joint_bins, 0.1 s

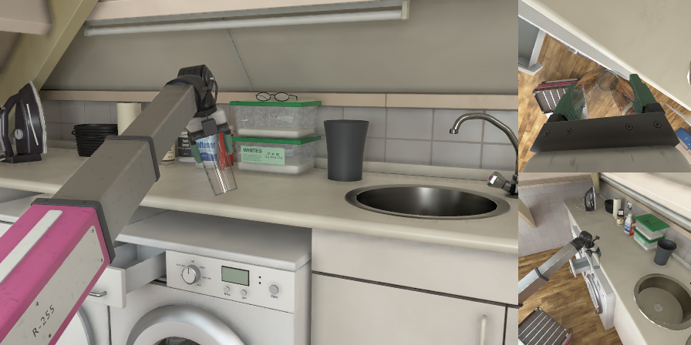R joints 19 112 196 246 -9 -97 -32, 840 -333 1106, 19 -22 -96, 17 -95 26, 73. Camera -503 -307 1281, 98 -10 -17, -10 -99 0

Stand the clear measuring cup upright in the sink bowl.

134 127 131 131 138 133 133 183
